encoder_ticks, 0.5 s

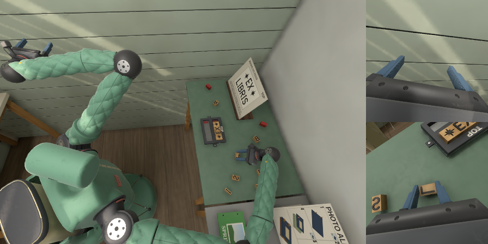R joints 94 56 -96 83 -48 91 -96, 803 -364 890, -35 55 -76, 84 54 0, 41. L joints 129 -7 53 142 121 95 -106, 240 669 1345, 67 74 -7, 73 -67 -10, 110. Torso joints 511. Base. Camera 298 -349 1947, 32 33 -89, 76 -65 4
3112,2681,958,2988,1507,3087,951,41,3513,1970,2656,3667,3429,3132,844,110,511,0,0,2048

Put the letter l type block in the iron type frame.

3152,2696,963,3032,1525,3048,1049,31,3514,1970,2656,3667,3429,3133,844,110,510,0,0,2048
